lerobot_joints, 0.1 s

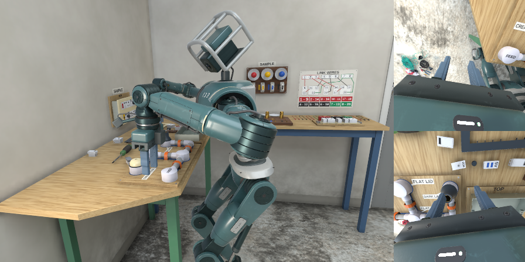R joints 95 70 -78 128 -80 101 -118, 349 -273 991, 4 0 -100, -6 -100 -1, 68. L joints 89 90 -70 124 -80 103 -163, 325 385 1001, 5 -2 -100, -31 -95 0, 42. Torso joints 343. Base. Camera 220 1024 1277, -5 -96 -26, -100 7 -4
{"right_j1.pos": 94.5, "right_j2.pos": 70.2, "right_j3.pos": -77.7, "right_j4.pos": 127.6, "right_j5.pos": -80.3, "right_j6.pos": 100.7, "right_j7.pos": -118.1, "right_grip.pos": 61, "left_j1.pos": 88.5, "left_j2.pos": 90.1, "left_j3.pos": -69.5, "left_j4.pos": 123.9, "left_j5.pos": -79.8, "left_j6.pos": 102.8, "left_j7.pos": -162.9, "left_grip.pos": 39, "t1.pos": 342.6, "forward.pos": 0.0, "left.pos": 0.0, "turn_left.pos": 0.0}

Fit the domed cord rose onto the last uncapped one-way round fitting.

{"right_j1.pos": 93.7, "right_j2.pos": 79.9, "right_j3.pos": -75.6, "right_j4.pos": 127.1, "right_j5.pos": -80.2, "right_j6.pos": 102.3, "right_j7.pos": -138.8, "right_grip.pos": 61, "left_j1.pos": 88.5, "left_j2.pos": 90.1, "left_j3.pos": -69.5, "left_j4.pos": 124.0, "left_j5.pos": -79.9, "left_j6.pos": 102.8, "left_j7.pos": -162.9, "left_grip.pos": 39, "t1.pos": 342.6, "forward.pos": -0.1, "left.pos": 0.0, "turn_left.pos": 0.0}
